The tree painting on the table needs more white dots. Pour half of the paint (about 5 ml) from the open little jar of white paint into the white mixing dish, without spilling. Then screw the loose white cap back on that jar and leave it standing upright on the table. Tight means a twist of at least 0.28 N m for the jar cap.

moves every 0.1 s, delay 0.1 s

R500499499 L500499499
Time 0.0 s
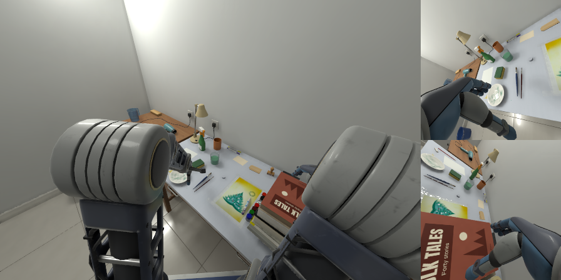C534 R588614343500600500495500600081t513490603i518589604m503590605r489590602e538529271 L473634371500600500505500400080t513510603i518411604m503411605r489410602e471532285

Lm500501500
Li498500500m500516499r500509501
Li496500500m500537488r500536496
Li496500500m501548468r502554473
Li497500500m502537463r502546457
Lm502518471r502523461
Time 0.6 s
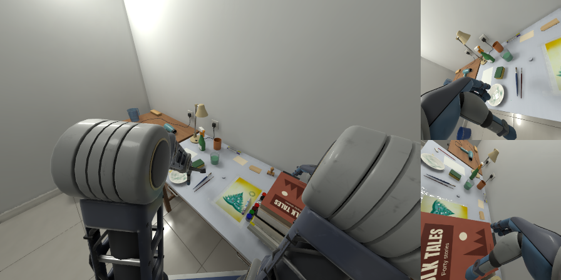C534 R588614343500600500495500600081t513490603i518589604m503590605r489590602e538530271 L473634371500600500505500400069t513510603i514411604m504446594r489444598e471532285

Lr501505479
Lm500502494r500501493
Lt500499500i500501500m500500496r500499495
L502500499500501500500t500489501i500511501r500499496
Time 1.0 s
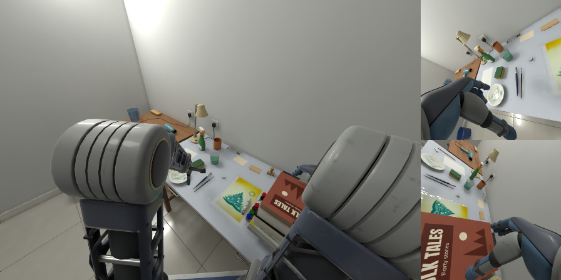C534 R588614343500600500495500600081t513490603i518589604m503590605r489590602e538530271 L473634371500600500505500400060t513511603i513411604m505464565r492467559e471532285

L506502499500503500500t500488501i500513501
L513506501501507499500t500485501i500515501
L521510502501511498500t500487500i500513500
L527513504500515498500t500487500i500513500
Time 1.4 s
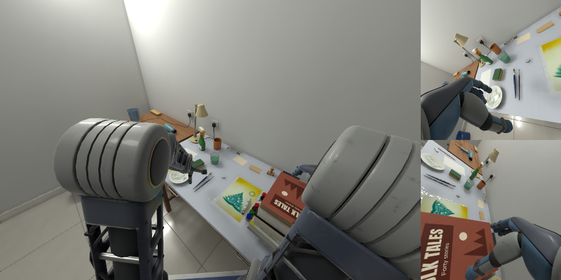C534 R588614343500600500495500600081t513490603i518589604m503590605r489590602e538529271 L476636372500600500500500400042t513499604i513424605m505463563r491466555e470533287

L532515505500517498500t500497500i500502500
L534516505500517498500t500490499i500509499m500500499r500500499
L535516504500518497500t500497500i500503500m499500500r501500500
L534516504500518497500m499500500r500500501
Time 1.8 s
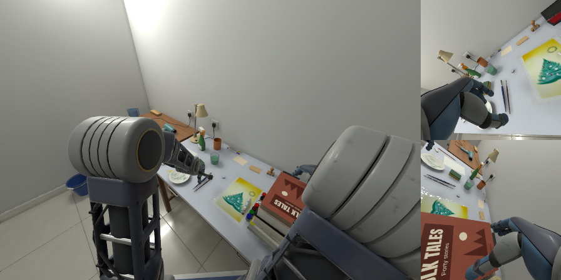C534 R588614343500600500495500600081t513490603i518589604m503590605r489590602e538530271 L489643374503600499476500403027t513489605i513434605m505463562r491466555e464536297

L533516505501518497500t500496500i500505500m500500501r500500501
L534517505501518497500t501485497i501515497m501500498r500500498
L534516505500517497500t500494499i500505499m501500500r500500499
L534516505500517498500t499503500i499495500
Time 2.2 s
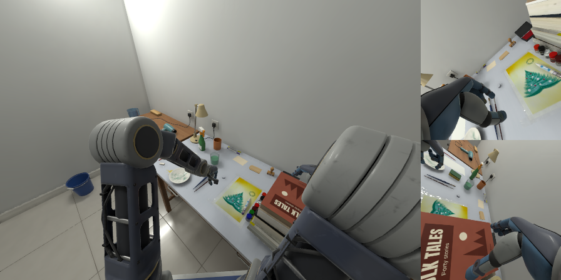C534 R588614343500600500495500600081t513490603i518589604m503590605r489590602e538529271 L504650377507600498450502413016t513481604i513442605m505463562r492466556e457543311

L533517505500518498500t499508502i499490502r500500501
L533517504500518497500
L533516505500517497500
L534516505500517498500
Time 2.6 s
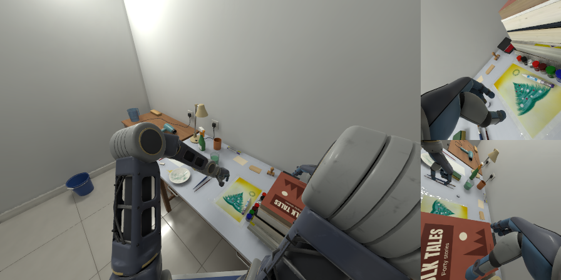C534 R588614343500600500495500600081t513490603i518589604m503590605r489590602e538529271 L519658379509599496429504430020t512483605i513438605m506463562r492466555e453555325

L534516505501518498500
L533517505501518497500
L533517505500517497500
L534516505500517497500
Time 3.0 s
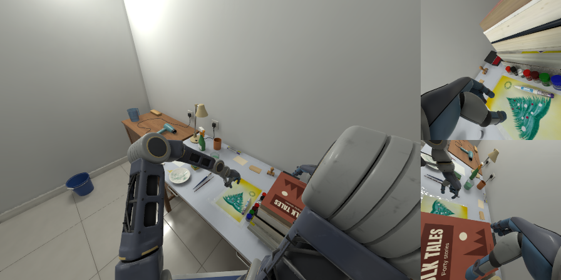C534 R588614343500600500495500600081t513490603i518589604m503590605r489590602e538529271 L535666382511599493413507452021t512484605i513437606m506463562r492466555e451573339

L534516505500518498500
L531515504500517498500
L529514504500515498500
L522511503501511498500
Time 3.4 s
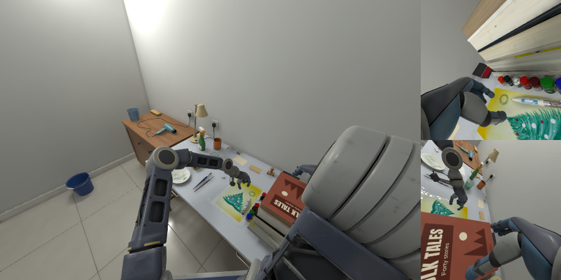C534 R588614343500600500495500600081t513490603i518589604m503590605r489590602e538529271 L549673384512599490403509477021t512484605i513437606m506463562r492466555e454595349

L515507501501507498500
L508502501500504499500
hold
hold
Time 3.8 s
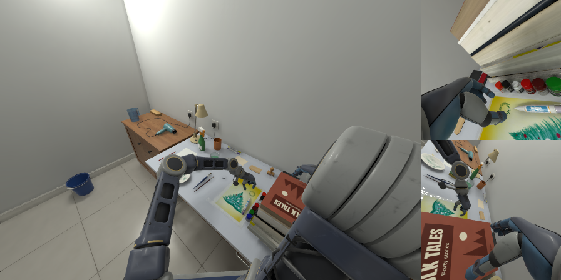C534 R588614343500600500495500600081t513490603i518589604m503590605r489590602e538529271 L557677386513598488401512489021t512484605i513437606m506463562r492466555e460606352

hold
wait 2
L499499498
hold
hold
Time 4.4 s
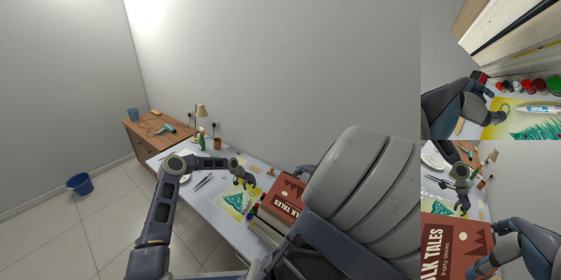C534 R588614343500600500495500600081t513490603i518589604m503590605r489590602e538529271 L557677386513598488401512489021t512484605i513437606m506463562r492466555e459606352

hold
L503500497
L506501493
L512503488
L518506483
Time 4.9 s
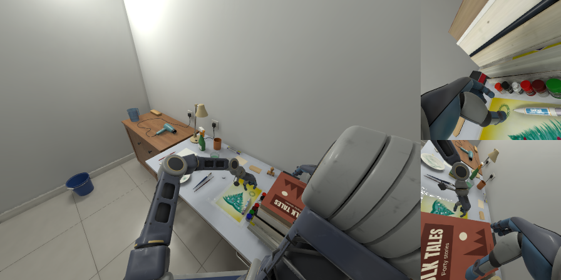C534 R588614343500600500495500600081t513490603i518589604m503590605r489590602e538529271 L558677384513598488401512489021t512484605i513437606m506463562r492466555e460605352

L520507481
L518506483
L514504487
L509502491
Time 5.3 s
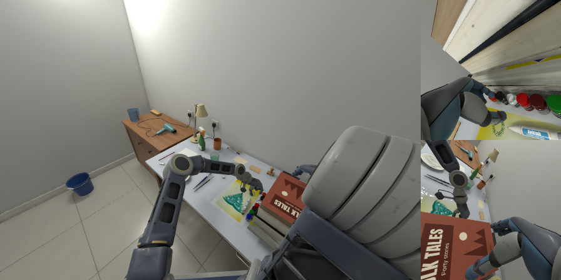C534 R588614343500600500495500600081t513490603i518589604m503590605r489590602e538529271 L566680377513598488401512489021t512484605i513437606m506463562r492466555e467604351

hold
L501500498
hold
hold
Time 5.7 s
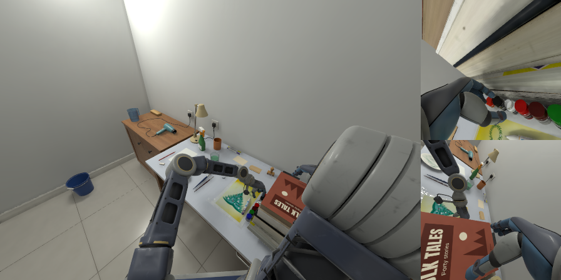C534 R588614343500600500495500600081t513490603i518589604m503590605r489590602e538529271 L568681375513598488401512489021t512484605i513437606m506463562r492466555e469604351

L500500499
L501502498
L502506496
L503509495
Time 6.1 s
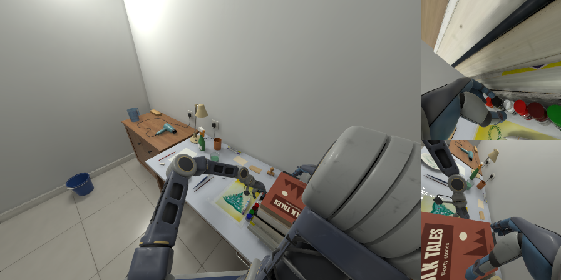C534 R588614343500600500495500600081t513490603i518589604m503590605r489590602e538529271 L569682375513598488401512489021t512484605i513437606m506463562r492466555e469604351

L503510495
L503510496
L502509496
L501508497
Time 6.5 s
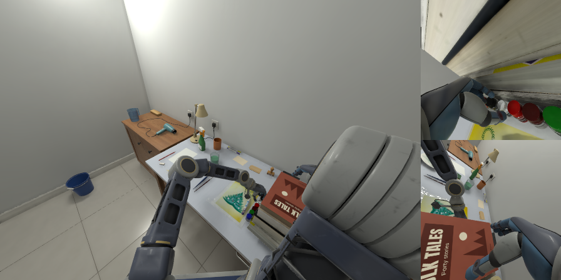C534 R588614343500600500495500600081t513490603i518589604m503590605r489590602e538529271 L570688373513598488401512489021t512484605i513437606m506463562r492466555e471607352

L501507498
L501505499
L500503499
L499502499
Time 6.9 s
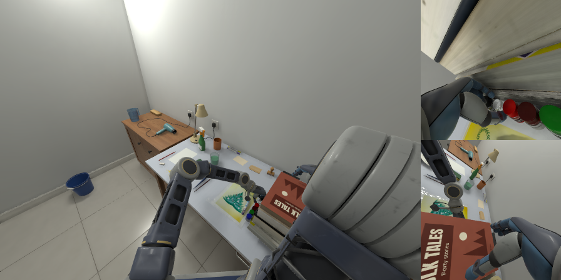C534 R588614343500600500495500600081t513490603i518589604m503590605r489590602e538529271 L571690372513598488401512489021t512484605i513437606m506463562r492466555e472609352

hold
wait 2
Lt501493500i500506500
hold
Lt500493500i500506500
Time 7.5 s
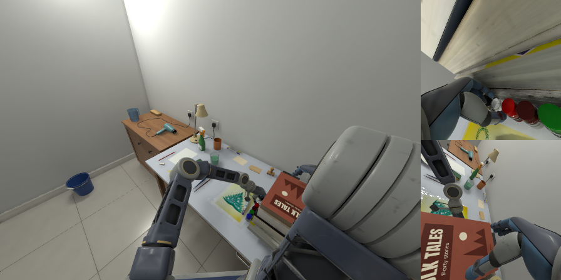C534 R588614343500600500495500600081t513490603i518589604m503590605r489590602e538529271 L570691372513598488401512489020t512483605i513438606m506463562r492466555e472609352

Lt500494500i500506500
Lt500495500i500506500
Lt500494500i500506500
Lt500496499i500504499
